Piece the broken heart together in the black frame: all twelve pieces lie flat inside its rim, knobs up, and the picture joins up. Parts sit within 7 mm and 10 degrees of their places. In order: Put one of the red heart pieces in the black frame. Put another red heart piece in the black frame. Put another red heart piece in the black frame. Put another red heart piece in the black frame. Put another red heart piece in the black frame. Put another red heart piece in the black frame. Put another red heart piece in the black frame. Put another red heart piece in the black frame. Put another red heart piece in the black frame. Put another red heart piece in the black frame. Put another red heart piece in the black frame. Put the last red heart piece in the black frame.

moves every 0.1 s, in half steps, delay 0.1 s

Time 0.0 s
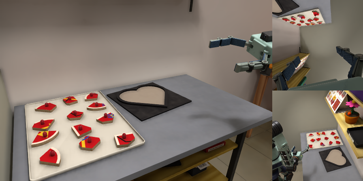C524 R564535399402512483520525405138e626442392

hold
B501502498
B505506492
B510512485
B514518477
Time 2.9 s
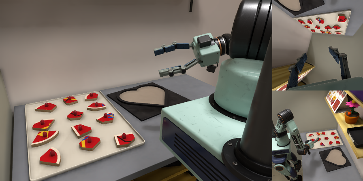C524 R516549419407536501520552417078e580442391

R401556540539468462460
R397554542541468463469
R397552539540468465500
R395550535538470464500
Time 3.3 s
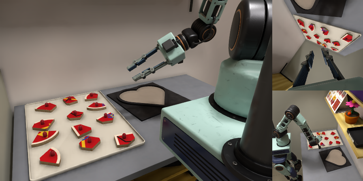C524 R493561427420560493553564444032e563442396

R390548531538470464500
R386546523540470465500
R385544518540470465500
R388540507538470467500
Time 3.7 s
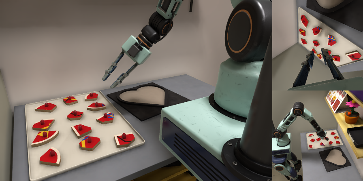C524 R469571433440580496579558477032e542444397

R389538500534472468500
R393536491533474470500
R401532484532476472500e373520442
R417526479527480478500e391522439
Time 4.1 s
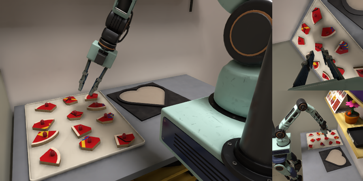C524 R443579430461592507592539510032e514448388

R430522479522482481500e403524433
R439520478521484483500e413524430
R443518476519486485500e422526427
R445520470519486485500e426532423
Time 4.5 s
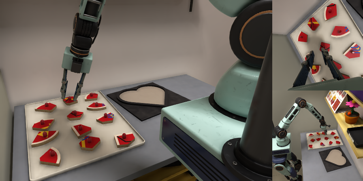C524 R431583426470594515593526524032e495453374

R442524463519484482500e425540414
R435526453522482481500e423550400
R430528443524480478500e427562388
R442524448522484481500
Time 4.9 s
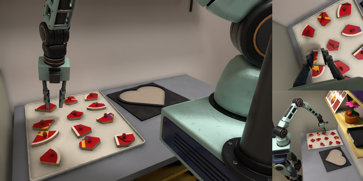C524 R415589414482594528591505541032e479464353

R459516461514490488500
R480508480506494495500
hold
hold
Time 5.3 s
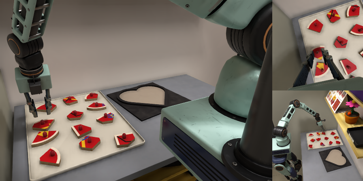C524 R411590410484593532590500544032e474470344

hold
R496516499
R493532500
R494542498
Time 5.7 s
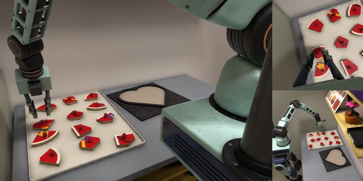C524 R410593410484593532590500544032e473473345

R497536500500500503492
R500524500
R502512501500500500475
R500506500
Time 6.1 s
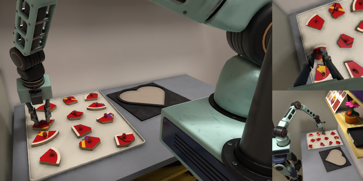C524 R410599410484593532590501544013e471476345

hold
hold
R500500500
R500490500
R503476502
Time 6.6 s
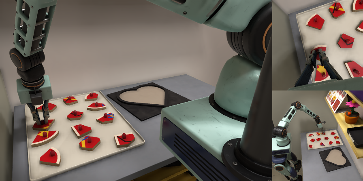C524 R410599410484593532590501544012e472476345

R516458515500498500500
R534448531500494500500
R561450552500492500500
R582456571500488500500
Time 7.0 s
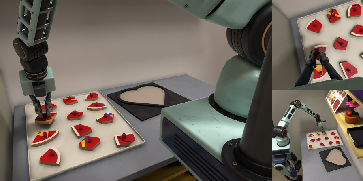C524 R415590415482593532588501547012e478465350

R591468578497488500500
R596474582498488499500
R596482582500486500500
R593486579500486500500
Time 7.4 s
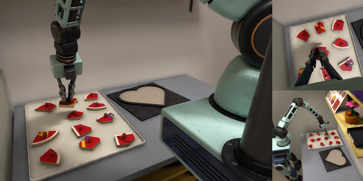C524 R436583432480593530584501555012e492454369

R593488582498488499500
R593490582498488499500
R596494585499486502500
R596496585500486503500
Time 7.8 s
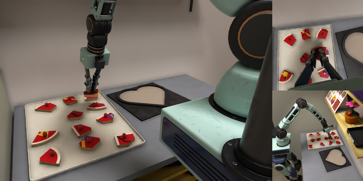C524 R459581452477593527577501564012e509450388

R598498586500488500500
R596500585500488500500
R596504585502486501500
R598506586500486503500e586526556
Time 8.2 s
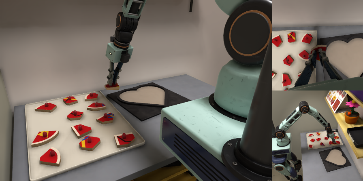C524 R478581469475593525571500571012e530453403

R598510586500488503500e581534552
R593514582502488501500e579540548
R593524579503488500500e573550546
R583530572503490500500
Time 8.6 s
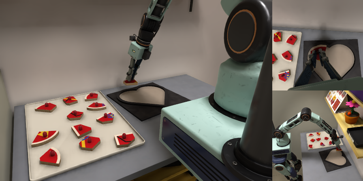C524 R499584487472593522563501577012e547462414

R557532551502492501500
R534532531
R513520513
R503506502501500498500
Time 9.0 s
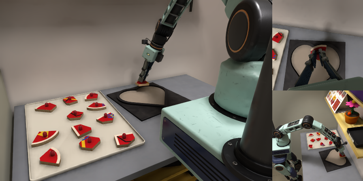C524 R510591497470593521559501581012e553470419

hold
R501500498
R501502498
R506510499500500497500
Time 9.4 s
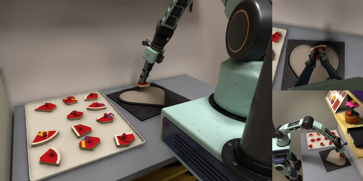C524 R510591497471593521559500581012e553470419

R508520499499500494500
R506526499
R500526500
R500520500
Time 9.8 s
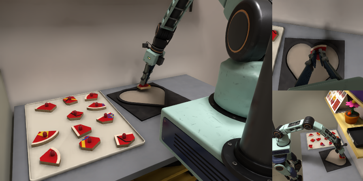C524 R512596496473594521559499581012e552473420

R499514502
R497512500
R497510500
R499504502
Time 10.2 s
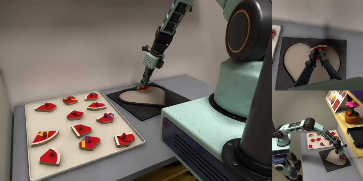C524 R511599497473594521559499581013e551475421

R499502502500500500512
hold
R500502500
hold
